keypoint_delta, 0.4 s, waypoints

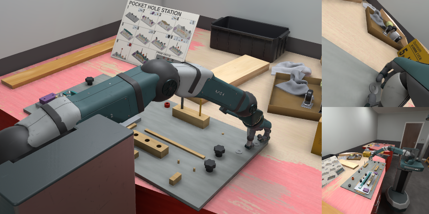R 333 770 1076, 0 100 0, 80 0 60, 19, tips 17 23 106, 17 70 107, 6 44 74. Base. Camera 779, 1 50 87, 100 -1 0

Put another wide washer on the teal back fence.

R500502500506500504492500494t500505500i501492500m500500500
